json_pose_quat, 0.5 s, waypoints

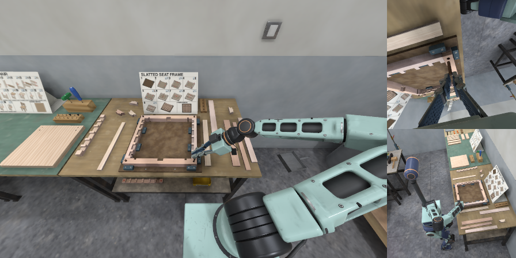R 328 124 122, 2 71 -71, -100 2 -1, 9. Base. Head 0 49. Camera -2 135 688, 66 0 -75, 0 -100 0
{"arm": {"position": [0.328, 0.124, 0.122], "rotation": [0.276, -0.648, 0.658, 0.267], "gripper": 0.009}, "base": [0.000, 0.000, 0.000], "head": [-0.001, 0.851]}

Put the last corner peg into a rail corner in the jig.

{"arm": {"position": [0.327, 0.125, 0.118], "rotation": [0.273, -0.649, 0.658, 0.267], "gripper": 0.000}, "head": [-0.001, 0.849]}
